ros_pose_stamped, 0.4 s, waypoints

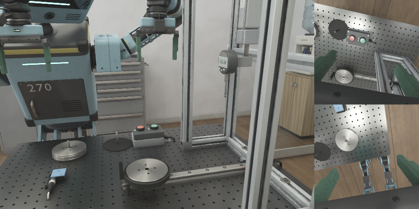R 432 5 1130, 0 0 -100, 0 -100 0, 110. L 399 404 1148, 5 -3 -100, 3 100 -3, 110. Camera 1193 233 1225, -94 20 -29, 21 98 -2
right_pose: {position: {x: 0.4316, y: 0.0054, z: 1.1304}, orientation: {x: -1.000, y: 0.001, z: 0.000, w: 0.000}}
right_gripper: {position: 0.1100}
left_pose: {position: {x: 0.3986, y: 0.4040, z: 1.1481}, orientation: {x: 0.013, y: 0.999, z: -0.017, w: 0.027}}
left_gripper: {position: 0.1100}

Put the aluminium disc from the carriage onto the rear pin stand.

right_pose: {position: {x: 0.4313, y: -0.0709, z: 1.1307}, orientation: {x: -1.000, y: 0.001, z: 0.000, w: 0.000}}
left_pose: {position: {x: 0.3908, y: 0.3944, z: 1.0838}, orientation: {x: 0.078, y: 0.986, z: -0.080, w: 0.126}}
